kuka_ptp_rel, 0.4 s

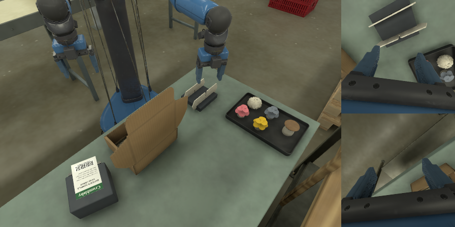R joints -9 7 106 0 -113 9, 464 -156 1021, 0 0 -100, 0 100 0, 94. L joints 9 25 71 0 -96 -15, 581 298 968, 0 0 -100, 10 100 0, 73. Torso joints 845. Base. Camera 1118 -2 1476, -62 17 -77, 28 96 -2

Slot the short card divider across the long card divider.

R: PTP_REL {A1 0.02, A2 0.04, A3 -0.08, A4 0.01, A5 0.02, A6 -0.02}
L: PTP_REL {A1 0.23, A2 -3.69, A3 3.33, A4 -0.01, A5 0.37, A6 -15.46}
L: GRIP(30.2)
